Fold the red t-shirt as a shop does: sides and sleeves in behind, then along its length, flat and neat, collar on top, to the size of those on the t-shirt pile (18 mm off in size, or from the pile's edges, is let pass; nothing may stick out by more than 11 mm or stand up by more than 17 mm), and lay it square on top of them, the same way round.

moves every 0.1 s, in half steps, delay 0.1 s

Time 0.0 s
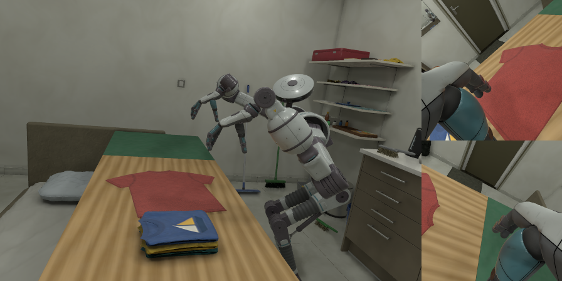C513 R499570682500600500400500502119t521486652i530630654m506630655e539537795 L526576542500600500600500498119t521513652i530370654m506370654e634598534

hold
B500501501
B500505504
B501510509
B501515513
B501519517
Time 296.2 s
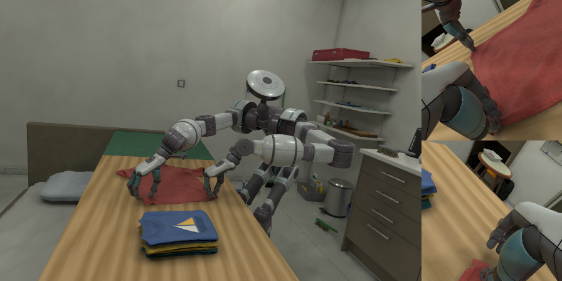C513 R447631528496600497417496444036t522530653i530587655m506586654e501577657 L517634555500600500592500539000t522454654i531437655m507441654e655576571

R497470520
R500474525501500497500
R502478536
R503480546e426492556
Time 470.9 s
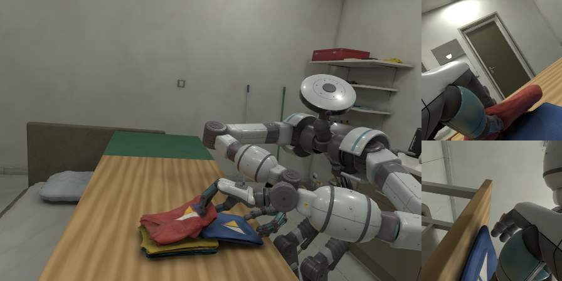C513 R555630487415545473526492404100t522498653i529618654m505619654e513578604 L509611468438578513577563487000t526455654i531433656m504441654e673594432

R484490495501500497500e496484509
R484492495501500497500e495488512 Lm503510494
R484494495e497492511 L500502500
R484496495501500497500
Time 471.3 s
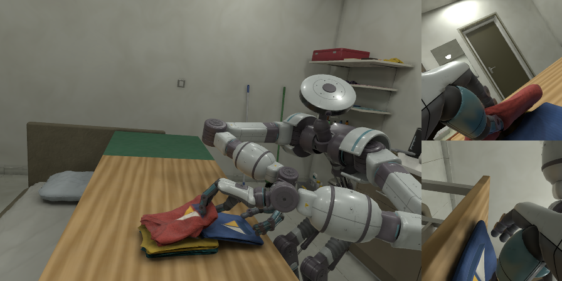C513 R551628486416547474526492404100t522498653i529618654m505619654e513575606 L509611468438578513577563487000t526455654i532433656m506440655e673594432

R484496495
R486498496
R486498496499500498500
R486498496 L500502500
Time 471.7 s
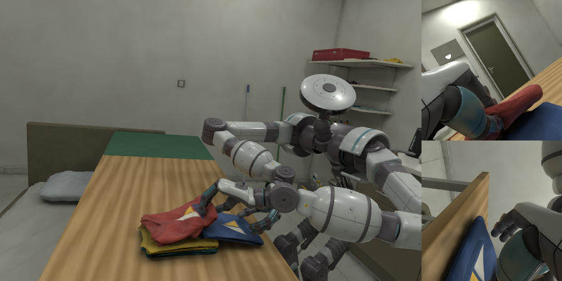C513 R548627485416548474526492404100t522498653i529618654m505619654e512574608 L509611468439578514577563487000t526455654i532433656m506440655e673594432

R486500496
R489500497502500499500 L500502500501502497500
R491500496
R492498498 L500502500
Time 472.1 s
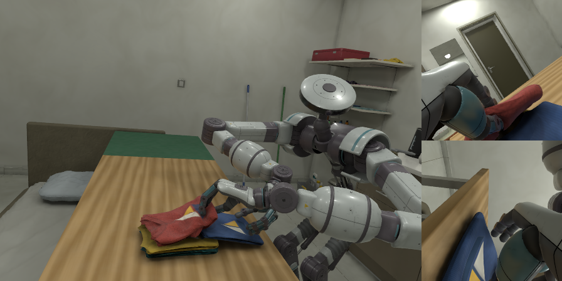C513 R546627485416549474525492404100t522498653i529618654m505619654e512574609 L509612468439578514577562487000t526455654i532433656m506440655e673593432

R492500498
R492500498
R492500498
L500502500
